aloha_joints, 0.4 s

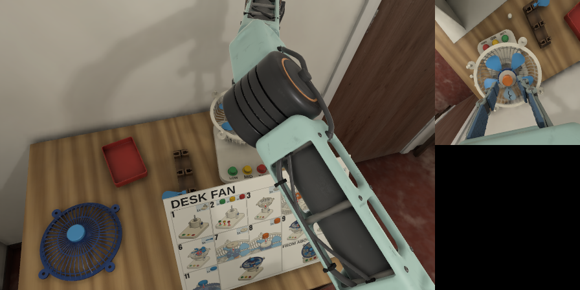R joints -24 70 -57 57 53 76 172, 684 6 199, 0 -1 -100, 25 97 -1, 49. Torso joints 442. Base. Camera 124 242 807, 56 -16 -81, -21 -98 4
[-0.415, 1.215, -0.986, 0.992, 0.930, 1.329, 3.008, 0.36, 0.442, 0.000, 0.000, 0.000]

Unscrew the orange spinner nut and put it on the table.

[-0.414, 1.245, -0.968, 1.002, 0.938, 1.289, 3.003, 0.32, 0.442, 0.000, 0.000, 0.000]
